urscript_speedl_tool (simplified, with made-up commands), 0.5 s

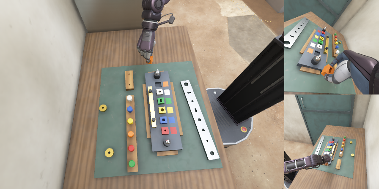R 15 498 438, 3 100 -4, -31 -3 -95, 12, tips 13 22 104, 13 55 105, 6 37 54, -8 34 49, -18 34 44. Base. Camera 599, -3 89 46, 100 3 0

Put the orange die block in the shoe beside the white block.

speedl(in_tool([0.047, 0.047, -0.061, -0.10, 0.01, 0.71]), a=5)
rq_move(255)
set_thumb([0.000, 0.000, 0.000])
set_index([0.000, 0.000, 0.000])
set_middle([0.000, 0.002, -0.002])
set_ring([0.000, 0.000, 0.000])
set_little([0.000, 0.002, -0.002])
set_base([0.000, 0.000, 0.000])
